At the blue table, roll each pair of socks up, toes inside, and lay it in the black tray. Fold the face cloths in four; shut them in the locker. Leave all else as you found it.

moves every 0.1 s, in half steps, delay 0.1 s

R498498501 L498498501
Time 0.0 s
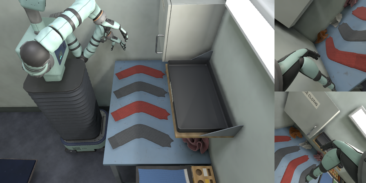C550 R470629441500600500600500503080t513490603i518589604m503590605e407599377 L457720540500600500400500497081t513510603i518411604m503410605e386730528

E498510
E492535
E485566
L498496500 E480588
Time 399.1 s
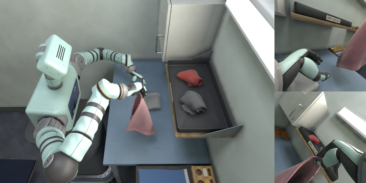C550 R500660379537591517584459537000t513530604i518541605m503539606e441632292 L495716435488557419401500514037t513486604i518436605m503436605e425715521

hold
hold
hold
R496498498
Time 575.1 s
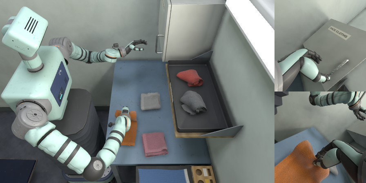C550 R475745407503595532509468594003t513526605i518542605m507542605e450688307 L505665474594486469469500405048t512491605i518430605m504430605e408710505

R495490469512500499500
R495492467512498499500
R495492469512498499500
R495492469512500497500
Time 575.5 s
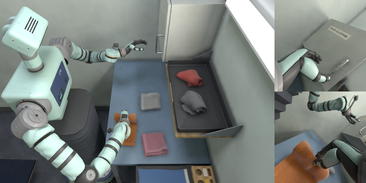C550 R475744400503591541508459591003t513527605i518542605m507542605e444690300 L505665474594486469469500405048t512491605i518430605m504430605e408710505

R493494469512500497500
R495502471512500499500
R496508476510500501500
R496510478508500501500
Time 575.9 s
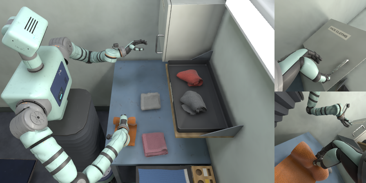C550 R474743394504587548508451587003t513527605i518542605m507542605e434696295 L505665474594486469469500405048t512491605i518430605m504430605e408710505

R496510478508500499500
R496510478508500499500
R496510478508500499500
R496510476508500499500
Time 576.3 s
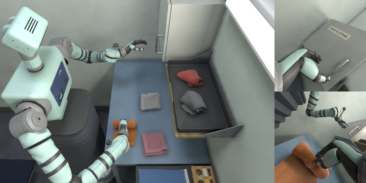C550 R473746389505584554507446584003t513527605i518542605m507542605e427701294 L505665474594486469469500405048t512491605i518430605m504430605e408710505

R496510478508500499500
R496514480
R496516482504500500500
R498516482504502498500
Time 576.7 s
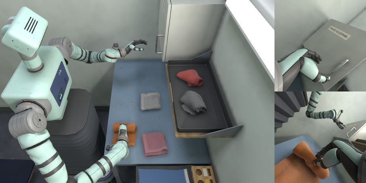C550 R473749384505582558507442581003t513527605i518542605m507542605e421705294 L505665474594486469469500405048t512491605i518430605m504430605e408710505

R496516482504502498500
R496516482
R496514482502500500500
R498514482504500500500e494504501
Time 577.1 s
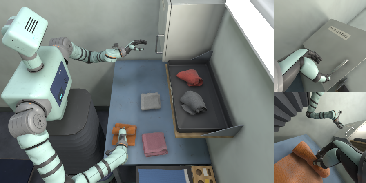C550 R472753380506580560507440580002t513527605i518542605m507542605e417707294 L505665474594486469469500405048t512491605i518430605m504430605e408710505

R498514484504500500500
R497508490
hold
R498498500
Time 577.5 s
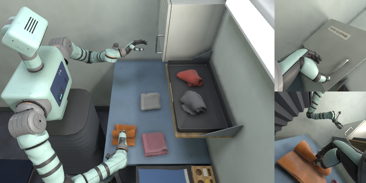C550 R472756378506579561507439579002t513527605i518542605m507542605e416708295 L505665474594486469469500405048t512491605i518430605m504430605e408710505

hold
hold
hold
R500498500
R500498502
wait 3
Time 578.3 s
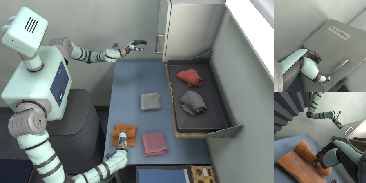C550 R472756378506579561507439579002t513527605i518542605m507542605e416708295 L505665474594486469469500405048t512491605i518430605m504430605e408710505

R498498496498500500500t503528488i498484492m497492495
R499498494496500500500t501512495i500501499m497503499
R497496494496500500500t500493499i500517500m498516500
R497496494496500500500t500486499i500521500m499518500
R497498490492500501500t500483500i499522499m500517500
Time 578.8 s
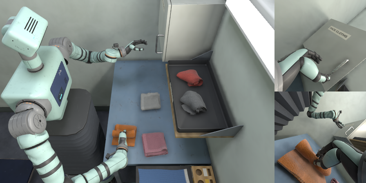C550 R472756377506580559507440580007t513528604i518547606m504547605e416708294 L505665474594486469469500405048t512491605i518430605m504430605e408710505

R497496488490500501500t500488500i499513499m500512500
R497496488488500501500t500496500i500504499
R497496486488500501500i500499500m500503500
R497496486488498501500
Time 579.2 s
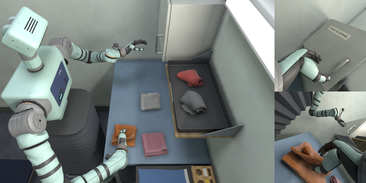C550 R472756374505585553508447584041t513512604i517567605m504565605e417704291 L505665474594486469469500405048t512491605i518430605m504430605e408710505

R497496486488498501500
R497496486492500501500
R498494484494500501500
R495494485492500501500
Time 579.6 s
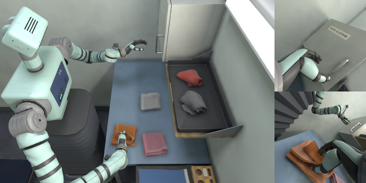C550 R472756371504589546508454588040t513513604i517565605m504566605e419700288 L505665474594486469469500405048t512491605i518430605m504430605e408710505

R498494484492500501500
R498494484494500499500
R498494484494500499500
R497494486494500501500
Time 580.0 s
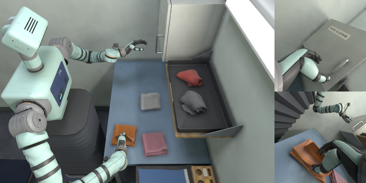C550 R471755367504591541508459591040t513513604i517565605m504566605e419697285 L505665474594486469469500405048t512491605i518430605m504430605e408710505

R497494486494500501500
R496490482494500499500
R496486480494500499500
R496486478494500501500e505474484
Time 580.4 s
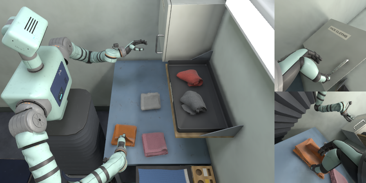C550 R471754363504593537508463593040t513513604i517565605m504566605e419694282 L505665474594486469469500405048t512491605i518430605m504430605e408710505

R496486480494498501500
R496486480494500501500
R496484480494502501500
R492472483490504501500
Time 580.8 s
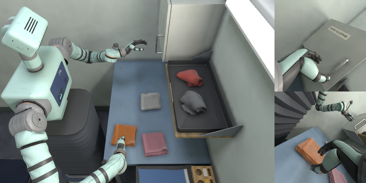C550 R471752358503595532509468594040t513513604i517565605m504566605e420688279 L505665474594486469469500405048t512491605i518430605m504430605e408710505

R487460487488510501500
R487452491488514501500
R487454493488512503500
R490472497492506501500
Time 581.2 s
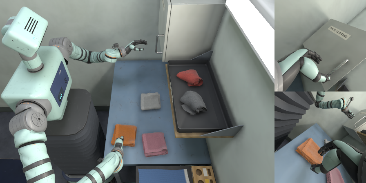C550 R469744355504597524516476596040t513513604i517565605m504566605e420678274 L505665474594486469469500405048t512491605i518430605m504430605e408710505

R496490500498502500500
hold
hold
L517492494t500497500i500503500m500503500e520508482
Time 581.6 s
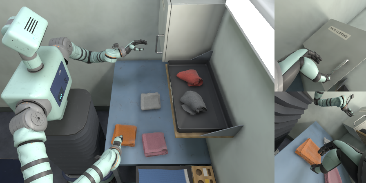C550 R468741354504598520519479596040t513513604i517565605m504566605e420674272 L505665474594486469469500405048t512491605i518430605m504430605e408710505

L535488489t500494500i500505500m500505500e540514464
L543486488i500505500m500505500e542514458
L543488488i500505500m500505500e540512458
L541488488t500499500i500501500m500501500e540510458
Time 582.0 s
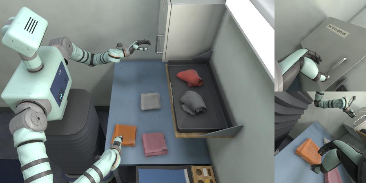C550 R468741354504598520519479596040t513513604i517565605m504566605e420674272 L511664472594486469469500405040t512487605i518434605m504434605e415712498

L539488488t501492498i500505499m500503499e538508457
L529490491t500498500i500502500m500502500e527504464
L518492496t501494499i500504499m500503499e519502474
L514494497t501486497i500509499m500506499e514502479
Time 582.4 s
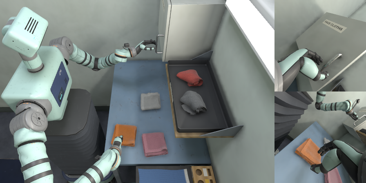C550 R468741354504598520519479596040t513513604i517565605m504566605e420674272 L521662470594486469469500405031t513481604i518438605m504438605e422714490

L515496495t500501500i500500501m499500500e514502479
L515494495i500498501e514502477
L515494495m500497501e514502479
hold
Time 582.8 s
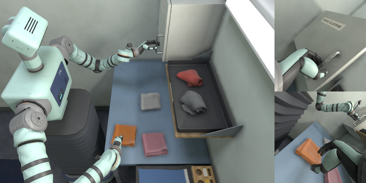C550 R468741354504598520519479596040t513513604i517565605m504566605e420674272 L524661468594486469469500405026t513478604i518441605m503440605e425714485

hold
hold
hold
hold
L498498504
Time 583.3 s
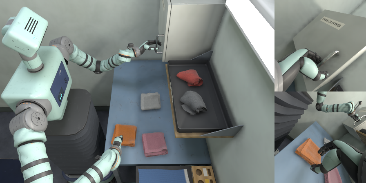C550 R468741354504598520519479596040t513513604i517565605m504566605e420674272 L525661468594486469469500405031t513482604i518439605m504438605e426714484

L497498506
hold
R498496502
hold
Li500501500m500501500
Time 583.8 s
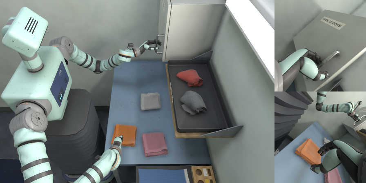C550 R468741354504598520519479596040t513513604i517565605m504566605e420674272 L525661469594486469469500405031t513482604i518439605m504438605e426714484

Lt500495500i500505500m500505500
hold
Li500505500m500505500
Lt500497500i500506500m500505500
Lt500497500i500505500m500505500
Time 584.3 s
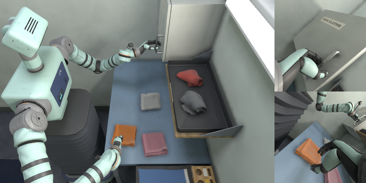C550 R468741354504598520519479596040t513513604i517565605m504566605e420674272 L525661469594486469469500405022t513478604i518444605m504444605e426714484

Lt500497500i500506500m500505500
Lt500497500i500506500m500505500
Lt500497500i500506500m500505500
Lt500496500i500506500m500505500
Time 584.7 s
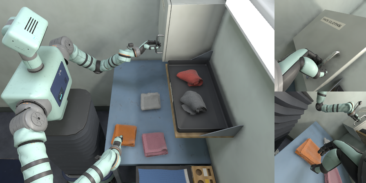C550 R468741354504598520519479596040t513513604i517565605m504566605e420674272 L525661469594486469469500405012t513475604i518451606m504450605e426714484

Lt500496500i500506500m500505500
Lt500496500m500505499
Lt500496500m500505499
Lt500496500m500504500
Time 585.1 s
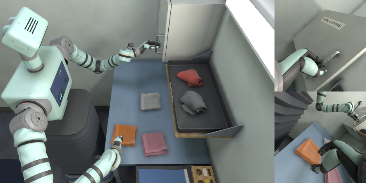C550 R468741354504598520519479596040t513513604i517565605m504566605e420674272 L526661469594486469469500405003t513471604i518455606m504455605e426714484

Lt500496500
Lt500496500
Lt500496500
Lt500495498i499507497m500502499
Lt501486494i498514494m500505497
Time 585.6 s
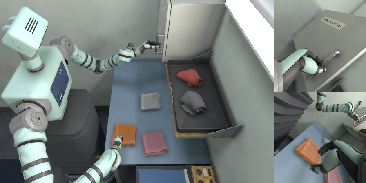C550 R468741354504598520519479596040t513513604i517565605m504566605e420674272 L526661469594486469469500405000t513466605i518455606m504458605e426714484

Lt503478488i498520490m500508495
Lt503476487i499519490
Lt504477488
L496498502t503479489
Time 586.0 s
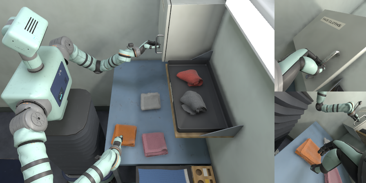C550 R468741354504598520519479596040t513513604i517565605m504566605e420674272 L526661468594486469469500405000t512463603i517458605m503463603e426714484

L492498503500502500500i498519491e494506495
L488498503500504500500e491508493
L486498503500504500500e488508495
L484496504500504498500i497520490m501504498e488506499
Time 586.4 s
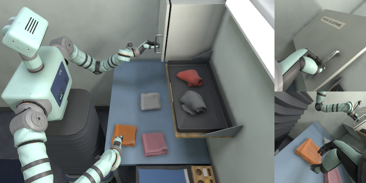C550 R468741354504598520519479596040t513513604i517565605m504566605e420674272 L524661469594486467467500406000t513463603i518457606m503463602e425715483

L484496502500504498500
L484498502500506500500
L484498504500506500500t503479489
L484496504500506500500
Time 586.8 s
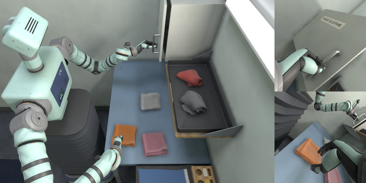C550 R468741354504598520519479596040t513513604i517565605m504566605e420674272 L521661469592486464463500407000t513463603i518458605m503464602e422716484

L482496504500508500500
L485498505
hold
hold
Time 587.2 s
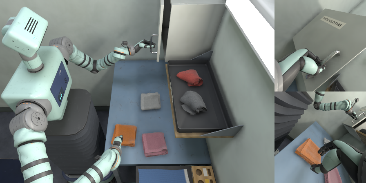C550 R468741354504598520519479596040t513513604i517565605m504566605e420674272 L518661470591486460460499409000t513463603i518458605m503464602e419716487

hold
hold
L487498505502506498500
L475498508502510498500
L467498511500514500500
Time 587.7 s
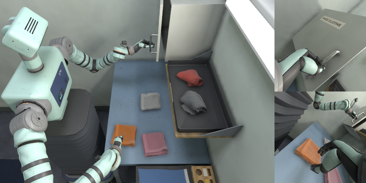C550 R468741354504598520519479596040t513513604i517565605m504566605e420674272 L517661470589486457457500410000t513463603i518458605m503464602e418716489

L463496513500516500500e461486551
L462496515500516500500e457482552
L462498515500516500500e453480550
L462498517500516500500e451478548
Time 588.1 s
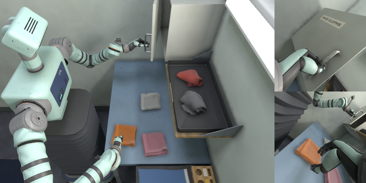C550 R468741354504598520519479596040t513513604i517565605m504566605e420674272 L509661472584486448447500415000t513463603i518458605m503464602e409714498

L462498517500516500500e451478546
L464498519500512498500e452478542
L464498521500510498500e450476537
L464498521500510500500t503478489e451474534
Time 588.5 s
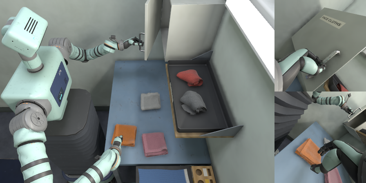C550 R468741354504598520519479596040t513513604i517565605m504566605e420674272 L501661475578486439439500421000t513463603i518458605m503464602e399709508

L466498521500510500500
L466498523500510500500
L466498523500510500500
L467498525500510498500i497518491
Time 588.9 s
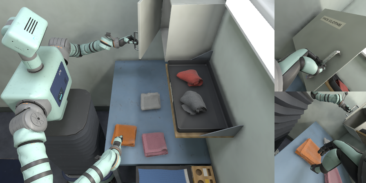C550 R468741354504598520519479596040t513513604i517565605m504566605e420674272 L493661479573486433433500426000t513463603i518458605m503464602e388703515

L467498525500510498500
L469498525500510500500
L469498527500508500500
L469498527
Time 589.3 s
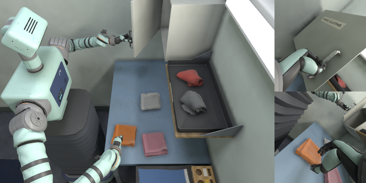C550 R468741354504598520519479596040t513513604i517565605m504566605e420674272 L486661483568486428427500431000t513463603i518458605m503464602e377695520

L471498527500502498500
L473498530
L473498530
L477498526500500500500
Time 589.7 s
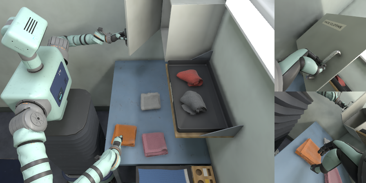C550 R468741354504598520519479596040t513513604i517565605m504566605e420674272 L480661488567486427426500432000t513463603i518458605m503464602e367689522

L482498522
L488498519
L493498515
hold
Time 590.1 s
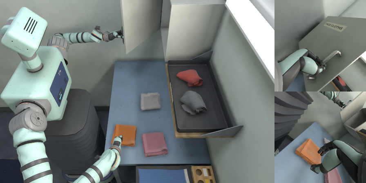C550 R467741354504598520519479596040t513513604i517565605m504566605e420674272 L476661492567486427426500433000t513463603i518458605m503464602e360684522

L499498506
hold
hold
L495498512
L488498521500502500500
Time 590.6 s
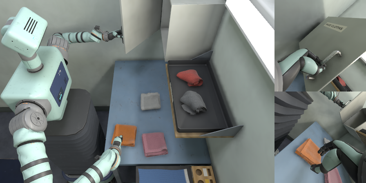C550 R468741354504598520519479596040t513513604i517565605m504566605e420674272 L475661493567486427426500432000t513463603i518458605m503464602e359683522

L481498528
L479498534
L478500536500498498500
L481500534500496500500t503478488
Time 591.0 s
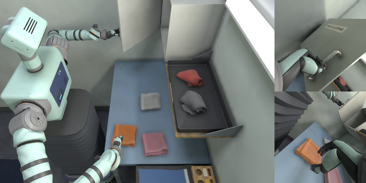C550 R467741354504598520519479596040t513513604i517565605m504566605e420674272 L471661498566486426426500433000t513463603i518458605m503464602e353677522

L483498535500496500500
L482498537500496500500
L484500539500494500500
L484500537500494498500
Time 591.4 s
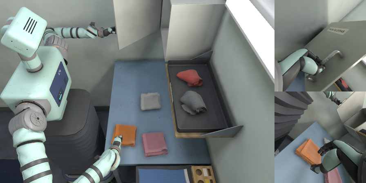C550 R467741354504598520519479596040t513513604i517565605m504566605e420674272 L466661505568486428427500431000t513462602i518458605m503464602e347671521

L486498537500496498500
L486500539500496500500t503479489
L486500539500492500500
L488498539500490500500
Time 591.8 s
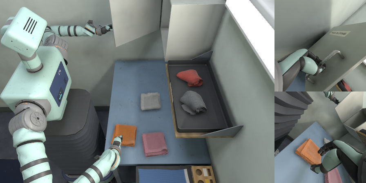C550 R467741354505598520519479596040t513513604i517565605m504566605e420674272 L462661512570486430430500429000t512462602i518458605m503464602e343667519

L490498539500490500500
L490500537500490500500
L490500537500488500500
L492498537500488500500
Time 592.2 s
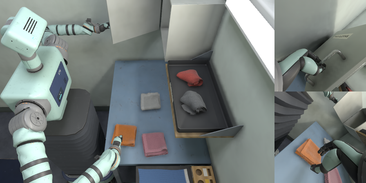C550 R467741354505598520519479596040t513513604i517565605m504566605e420674272 L459661520575486436435500424000t512462602i518459605m503464602e340666517

L493498535500488498500
L493498533500490498500
L495498528500492500500
L496498520500494500500
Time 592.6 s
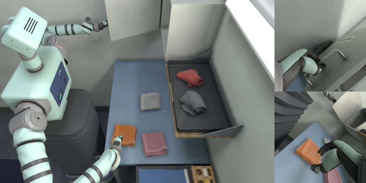C550 R468741354504598520519479596040t513513604i517565605m504566605e420674272 L457661528580486442442500419000t512461602i518459605m503464603e339667516

L497498510500496500500m501504498
hold
hold
hold
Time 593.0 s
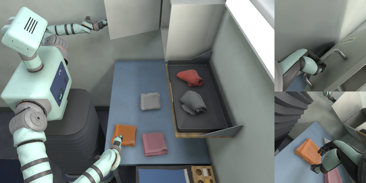C550 R468741354504598520519479596040t513513604i517565605m504566605e420674272 L457661531582486444444500417000t512461602i518459605m503464603e338667515

hold
L500498498
hold
L500498498t504479489
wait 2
Lt503484493i498514494
L498498500t501495498i499505498m501501499
L496498500t500501500i501500500m500499500
Lt500501499i501500500m500498500
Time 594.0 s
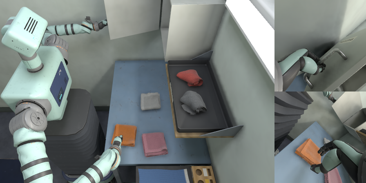C550 R468741354504598520519479596040t513513604i517565605m504566605e420674272 L457661531582486444444500417000t512462603i518458605m503464603e339667515

L494498501t499501499i500499500m499497500
L492496501t499502499i500499500m499497500
L486496503t499506501i499494500m499492501
L476496504t500514502i500485498m499486502e483498486
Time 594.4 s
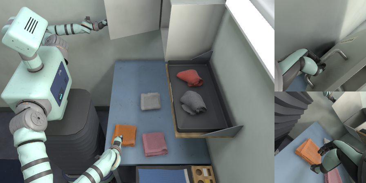C550 R468741354504598520519479596040t513513604i517565605m504566605e420674272 L456661531582486444444500417000t512463602i519457606m503462602e338666515

L469496505t500519502i499479497m500481502e479494484
L469496505t501514502i499480497m501485502e479486486
L473496506t501507500i499492499
L475496506t500502500i500501501m501496500
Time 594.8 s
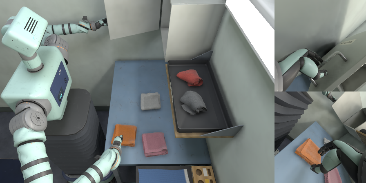C550 R468741354504598520519479596040t513513604i517565605m504566605e420674272 L451661532582486445444500417026t512479604i518438604m502444605e334664512

L475498506i500505501m501498500
L475502506500498500500m501499500
L468522497500492500500
L461544488498484502500
